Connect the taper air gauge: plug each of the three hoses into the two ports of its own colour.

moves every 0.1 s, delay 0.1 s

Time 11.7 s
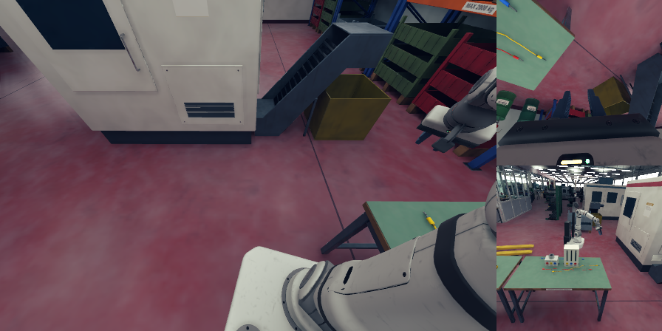C549 R630583340536586535429501571032e545515256

B550515548
B546516544
B541516539
B535516533
B530517526
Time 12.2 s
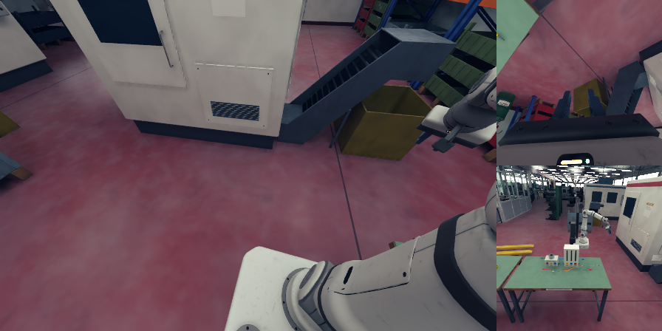C549 R630583340536586535429500571032e544515256

R500500499 B524518520
B519518513
B512519505
B506519498
R500499498 B502519493
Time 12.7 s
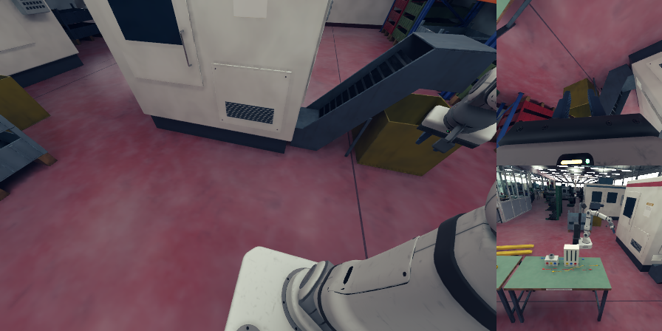C549 R630584339536586535429501571032e544515253

B503519491
B506519489
B510519485
B513519480
B516519473
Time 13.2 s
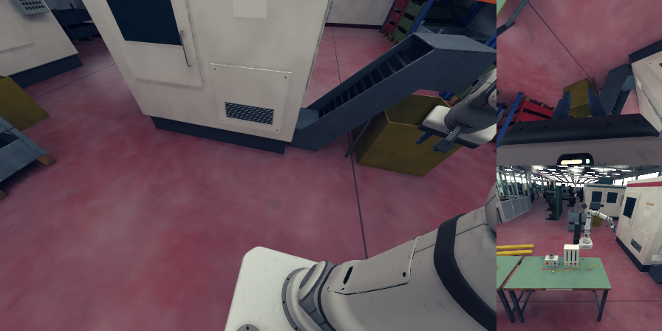C549 R630583339536586535429500571032e544515254

R501500500 B520518465
B524517457
B527517448
B529516442
B532515435
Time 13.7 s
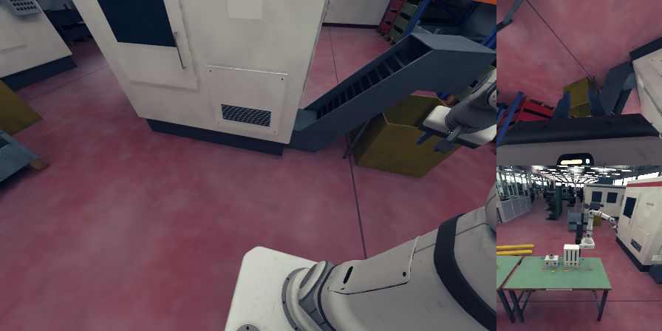C549 R630583339536586535429500571032e545515255

R501500500 B535513431
B538512427
B541511423
R500500500 B543509420
B545508417
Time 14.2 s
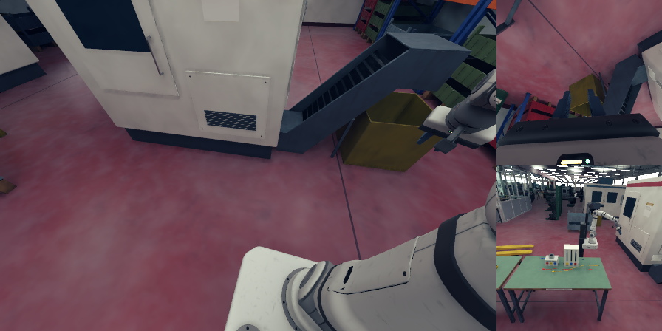C549 R630583339536586535429500571032e545515256

B547506415
R500500500500501500500 B549504412
R501501500 B551502409
B552500408
B554498407
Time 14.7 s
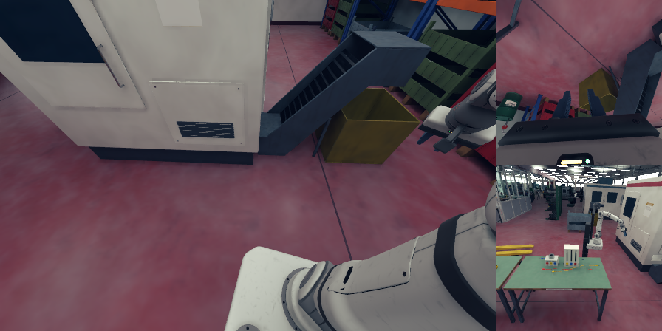C549 R630583339536586535430500571032e545515256

B556495409
R501500500 B558494410
B559493413
B560491418
B561490421
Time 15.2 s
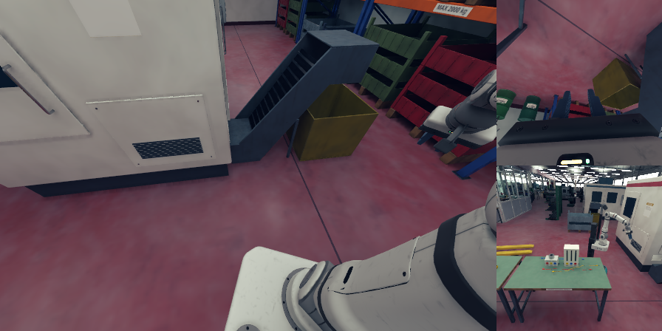C549 R630583339536586535430500571032e546515257

R500500500 B562489423
B563488430
R501501501 B563487435
B562488440
B562486445
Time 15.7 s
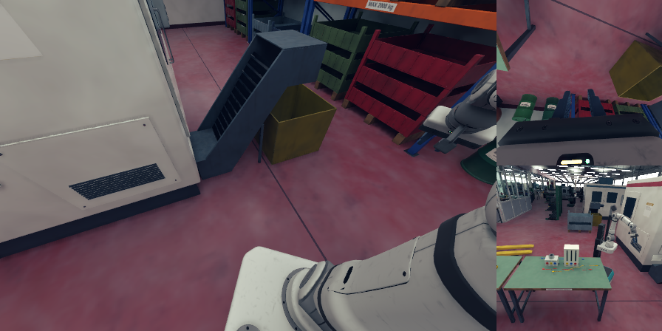C549 R630583339536586535430500571032e546515257

B562486448
B561486451
B562485453
B561485454
R501501501 B560486454
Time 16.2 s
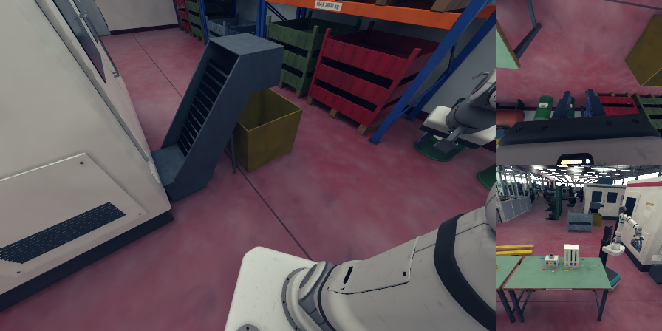C549 R630583339536586535430500571032e545515257

B559485454
B557484457
B554485457
R499499499 B552484459
B551484461
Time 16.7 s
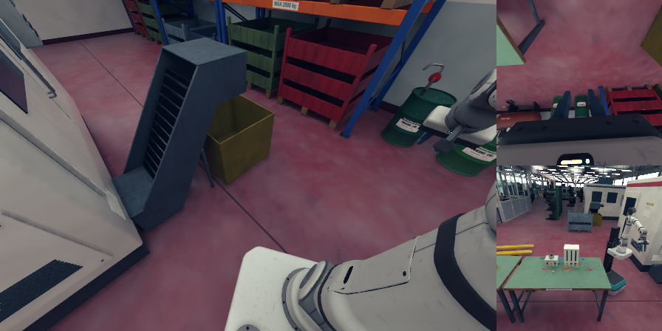C549 R630583339536586535430500571032e545515256

B548483461
B545484464
B543483466
B541482469
B538482471
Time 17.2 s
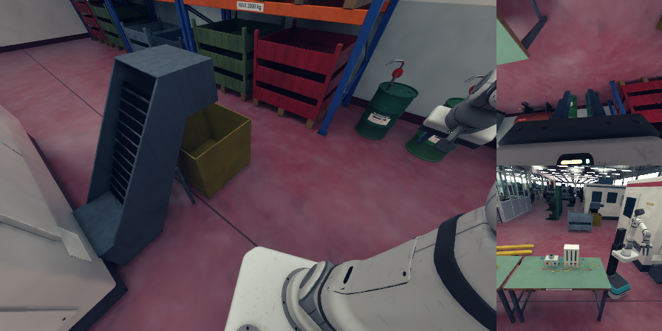C549 R630583339536586535430500571032e545515256

B534482474
R499499499500499500500 B531482478
R500500500 B528482482
B525482484
B521481487
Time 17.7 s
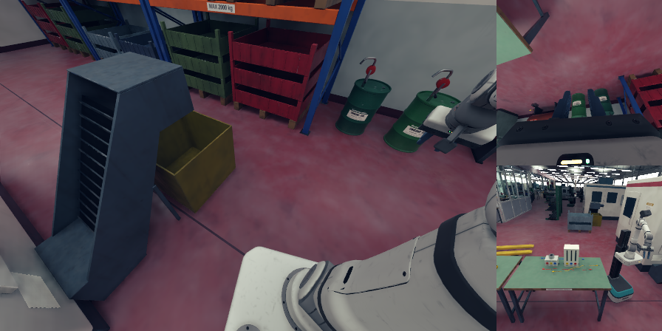C549 R630583339536586535429500571032e545515255

R500500500 B518481491
B514481495
B511481499
B507481502
B504480506
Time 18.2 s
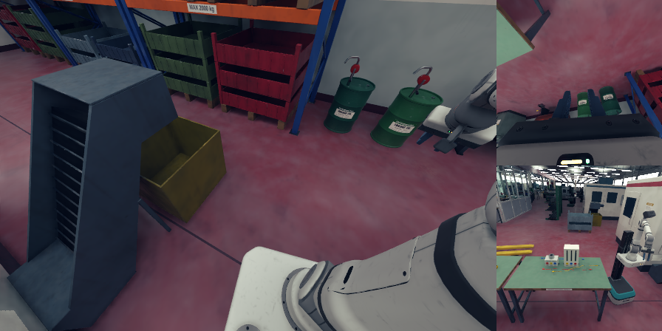C549 R630583339536586535429500571032e544515254

B501480507
hold
B498480506
B500480503
B502480500
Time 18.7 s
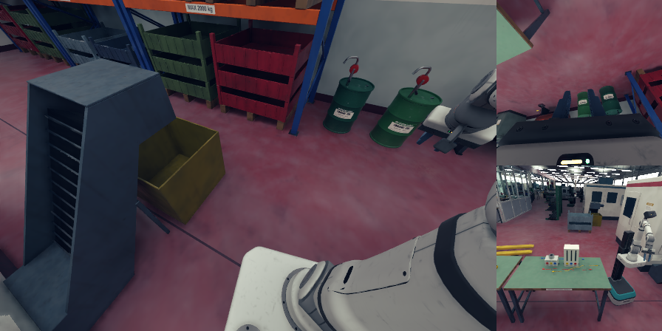C549 R630583339536586535429500571032e545515254

B504480498
B506481496
B509481496
B512481498
B514481499
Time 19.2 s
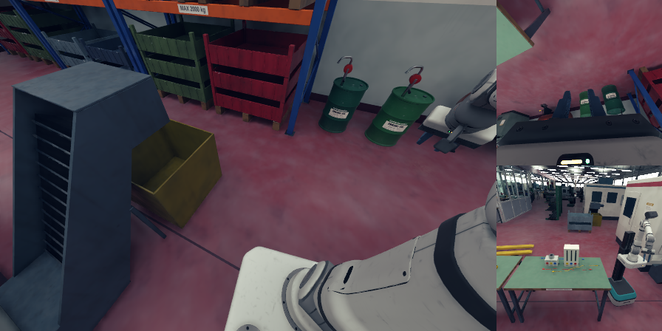C549 R630583339536586535429500571032e545515255

B516481499
B518481497
B521481496
B523482494
B525482493
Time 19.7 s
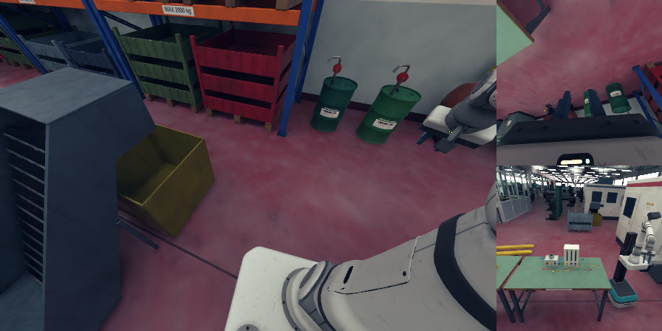C549 R630583339536586535429500571032e545515255

B527482491
B529482489
B531482487
B534482484
B537482483
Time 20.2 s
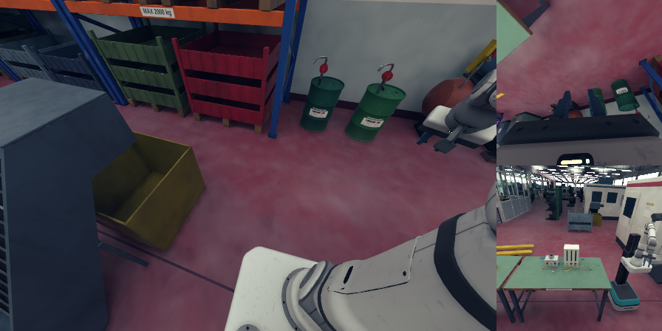C549 R630583339536586535429500571032e545515256

R500501501 B538483481
B540483480
R500500500 B541483479
R501500500 B544483478
B545483476
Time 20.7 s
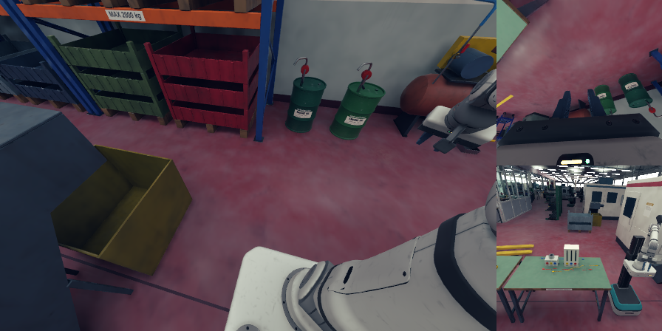C549 R630583339536586535429500571032e545515256

B548483474
B549483472
B551483471
B552483470
B554483469
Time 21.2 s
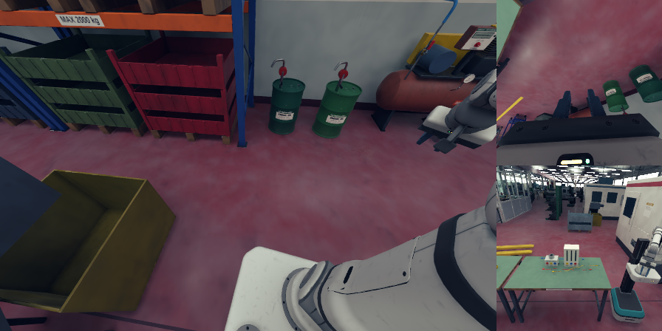C549 R630583339536586535429500571032e545515256

B555483468
B557483467
B558483465
B560483464
R501500500 B560483463
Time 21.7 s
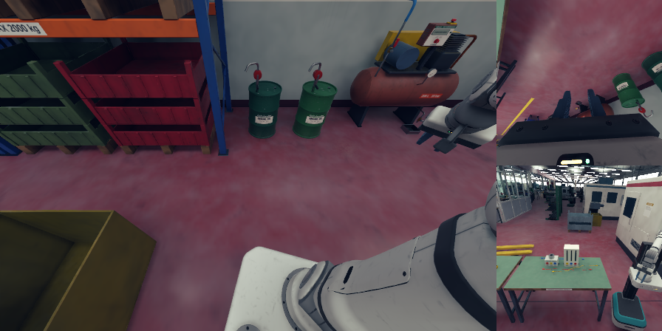C549 R630583339536586535429500571032e545515257

B562483462
B563483462
B564483461
B565483460
B566483460
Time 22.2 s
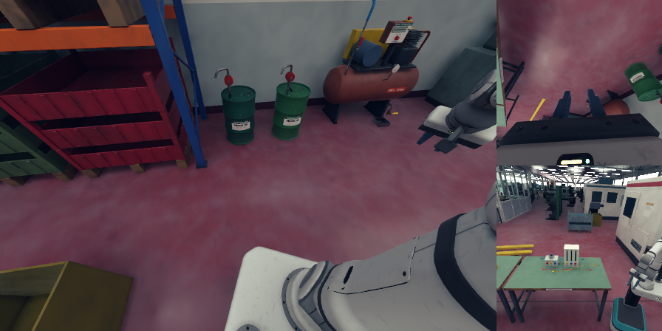C549 R630583339536586535429500571032e545515257

B567482459
B567483458
B567482458
B568482458
B568482458
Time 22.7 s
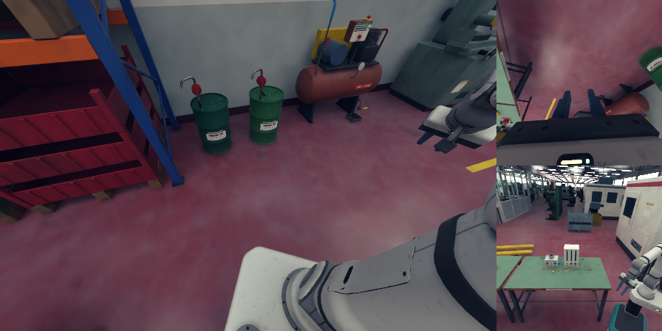C549 R630583339536586535429500571032e545515257

B568482458
B567482458
B566482458
B566481458
B566481458
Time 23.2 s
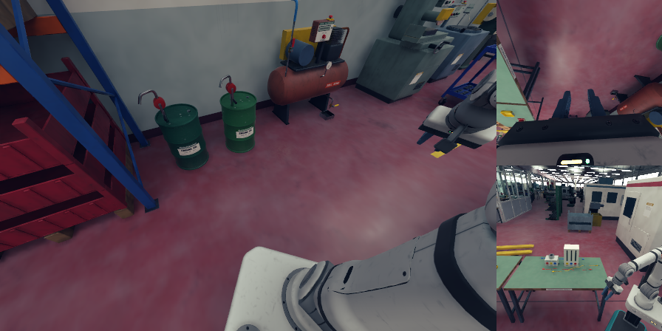C549 R630583339536586535429500571032e545515257

B566481459
B564481459
B563481461
B562481462
B561481462
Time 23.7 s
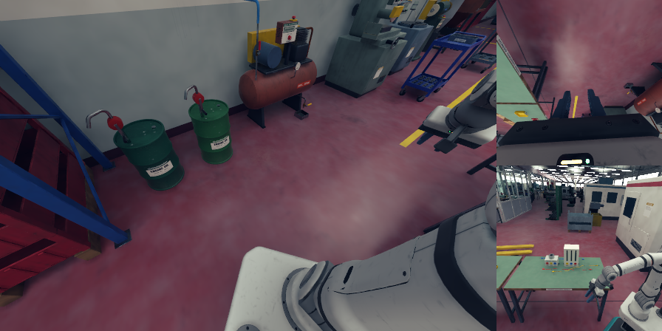C549 R630583339536586535429500571032e545515257

B560481462
B559480463
B558480464
B557480465
B556480466
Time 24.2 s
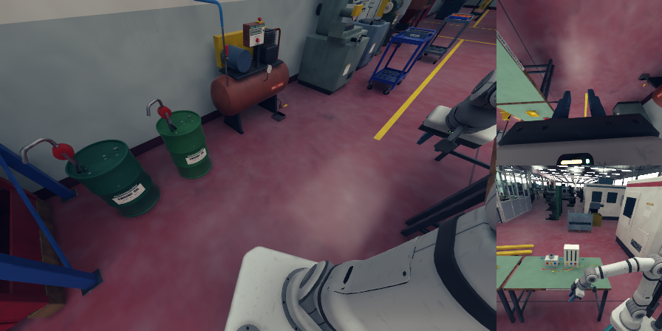C549 R630583339536586535429500571032e545515257

B554480467
B552480468
B551480469
B549479471
B548480472
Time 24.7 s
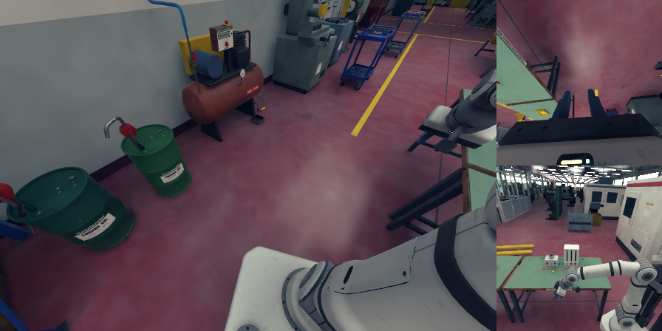C549 R630583339536586535429500571032e545515256

B545479473
R500500500 B544479475
B542479476
B540479477
B538479478
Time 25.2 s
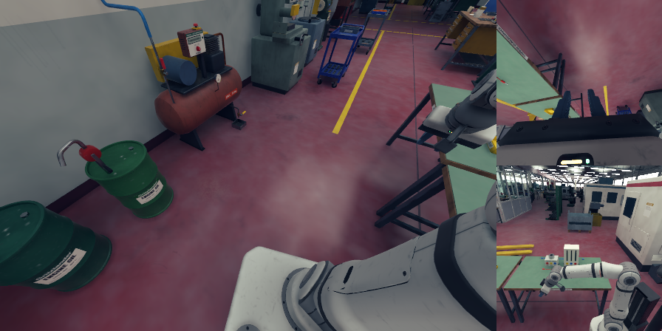C549 R630583339536586535429500571032e545515256

B536479480
B534479482
B532479484
B530478486
B528478487
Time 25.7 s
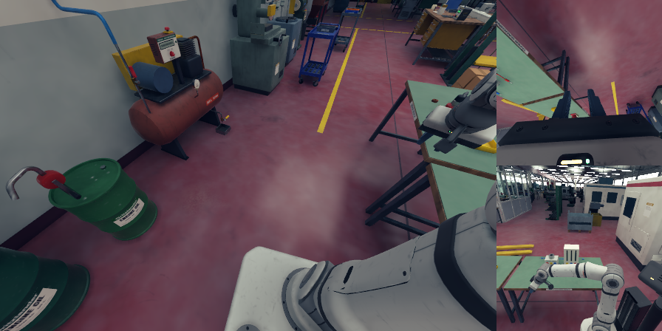C549 R630583339536586535429500571032e545515255

B526478489
B523478491
B521478493
B519478496
B517478497
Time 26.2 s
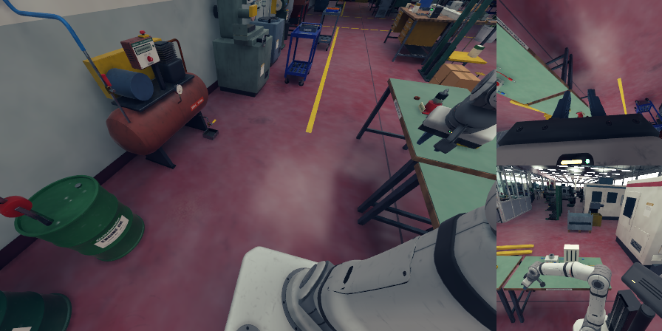C549 R630583339536586535429500571032e545515255

B514478499
B512478501
B510477504
B508477506
R499500500 B507477507
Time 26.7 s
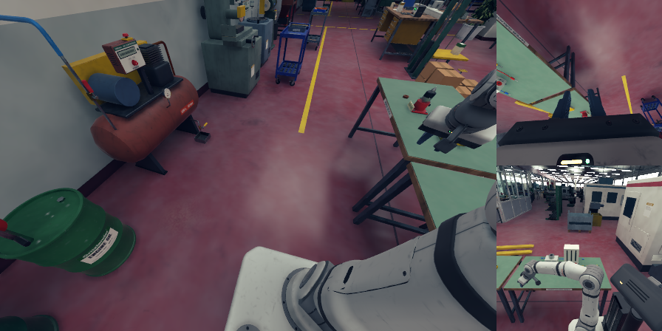C549 R630584339536586535429500571032e544515254

B505477507
B502477507
hold
B501477504
B506477496
